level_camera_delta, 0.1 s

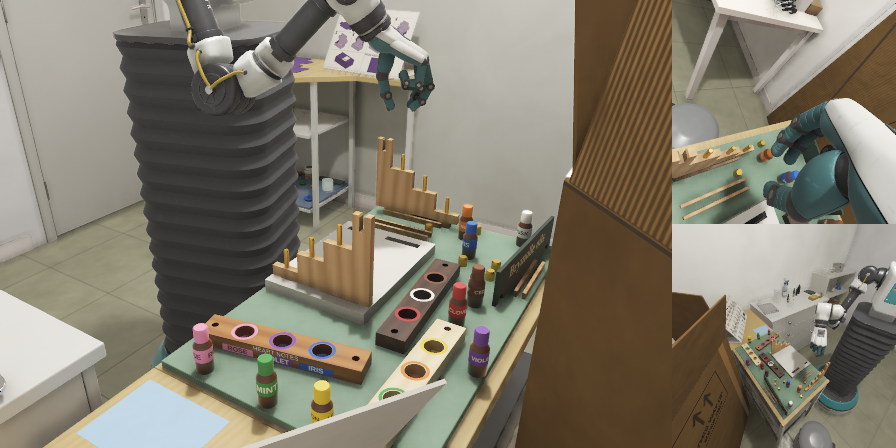R 117 249 1015, 0 100 1, 99 0 17, 24, tips 15 28 124, 24 66 125, 6 67 125, -10 40 66, -22 39 60. Base. Camera 513, 0 43 90, 100 0 0

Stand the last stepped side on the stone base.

R509520521500479500501t500500500i500500500m500500500r500500500l500500500 B500500500
